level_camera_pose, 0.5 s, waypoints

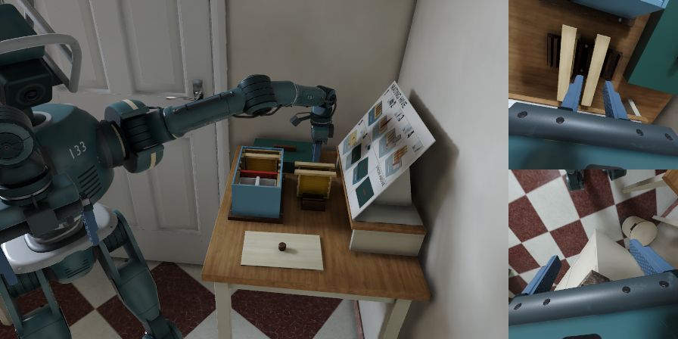R -305 418 395, 0 100 0, 75 0 66, 110. L 217 618 1043, 0 100 0, 9 0 100, 33. Base. Camera 762, 1 54 84, 100 -1 0
R424605349500600500575500566110 L554655511500600500509500600033 B500500500

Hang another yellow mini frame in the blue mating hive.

L555664511500600500509500600033
